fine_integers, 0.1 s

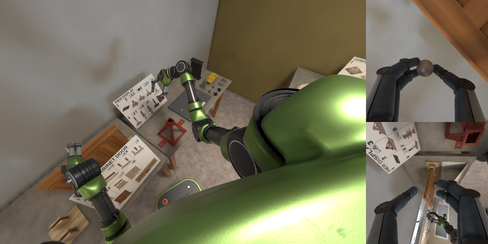R 676 -162 372, -1 63 -77, -91 -33 -27, 36, tips 0 -27 146, 12 26 146, -12 26 147. L 507 327 394, 93 24 -27, -36 69 -63, 21, tips 0 18 145, 12 -22 146, -12 -17 146. Base. Camera 94 -36 960, 45 -25 -86, -48 -88 0
67570,-16250,37205,-21289,13494,4896,3604,0,-2725,14581,1151,2590,14629,-1152,2588,14669,50739,32744,39392,-8625,16383,-3211,2066,0,1827,14464,1151,-2172,14607,-1152,-1726,14610,0,0,0

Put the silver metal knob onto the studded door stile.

67566,-16163,37221,-21309,13506,4880,3571,0,-2717,14585,1152,2643,14622,-1152,2642,14663,50731,32830,39378,-8637,16383,-3230,603,0,923,14159,1151,-1271,14353,-1151,-1113,14430,561,-4042,-1
